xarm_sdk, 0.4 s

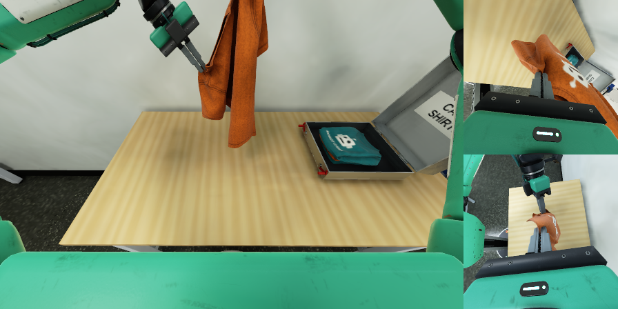R 607 -36 555, -5 64 -77, 100 8 0, 3. L 604 89 404, 9 -52 -85, 38 -77 51, 3. Base. Head 0 50. Camera 133 1 580, 64 0 -77, 0 -100 0
right.set_servo_cartesian([606.7, -36.3, 555.4, 179.8, -40.1, 94.8])
right.set_gripper_position(20)
left.set_servo_cartesian([603.8, 89.1, 403.7, 149.2, 7.5, 22.0])
left.set_gripper_position(20)
base.move(0.0, 0.0, 0.0)
head.move(0.1, 50.1)

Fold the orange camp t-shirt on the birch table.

right.set_servo_cartesian([606.5, -36.8, 556.0, 179.8, -40.2, 94.8])
right.set_gripper_position(0)
left.set_servo_cartesian([602.9, 77.9, 396.5, 145.3, 7.6, 17.8])
left.set_gripper_position(40)
